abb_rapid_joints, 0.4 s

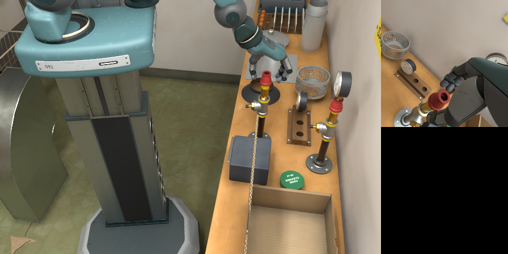R joints -92 41 123 -18 10, 25 495 260, -11 -3 -99, 11 99 -4, 51, tips 15 14 125, 21 79 125, 5 80 125. Torso joints 903. Base. Camera 832 285 862, -72 -1 -70, 4 100 -5
MoveAbsJ [-91.6,40.7,122.7,-18.2,10.2], vmax, fine, tool0;
g_MoveTo 50.9;
Set_thumb [14.9,13.8,124.5];
Set_index [21.3,79.4,125.3];
Set_middle [4.6,80.0,125.3];
Set_torso [902.9];
Set_base [0.0,0.0,0.0];

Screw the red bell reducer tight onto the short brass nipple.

MoveAbsJ [-95.0,43.1,108.8,10.9,-32.4], vmax, fine, tool0;
g_MoveTo 51.3;
Set_thumb [14.9,13.9,124.5];
